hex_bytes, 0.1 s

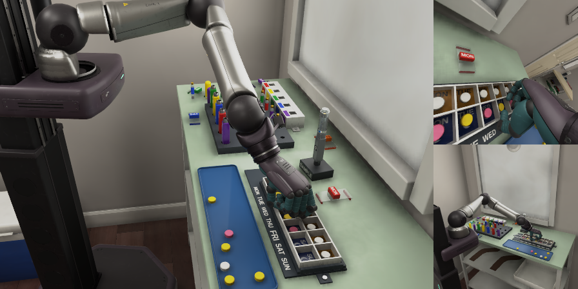R 149 547 618, -4 99 -14, 81 -5 -59, 12, tips 17 27 105, 18 65 107, 7 43 73, -10 40 64, -21 39 58. Base. Camera 571, 0 51 86, 100 1 0

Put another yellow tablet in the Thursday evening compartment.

7977D57D280581182BE258008008007FC81380880080080F8007FD81B7FF7FF80E800800800
